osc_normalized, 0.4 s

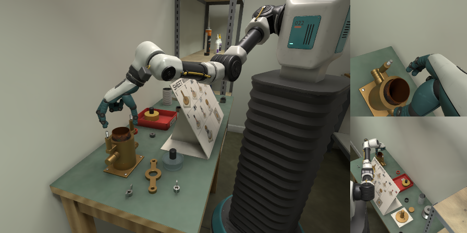R 698 -235 165, 0 0 -100, 87 -50 0, 76, tips 15 1 124, 23 92 126, 6 92 125, -10 40 66, -21 39 59. Base. Camera 906 298 434, -57 -71 -41, -78 63 1

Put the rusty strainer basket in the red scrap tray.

[0.005, -0.001, -0.171, 0.000, 0.000, 0.000, -0.57, 0.000, 0.000, 0.000, 0.000, 0.000, 0.000, 0.000, 0.000, 0.000, 0.000, 0.000, 0.000, 0.000, 0.000, 0.000, 0.000, 0.000, 0.000]
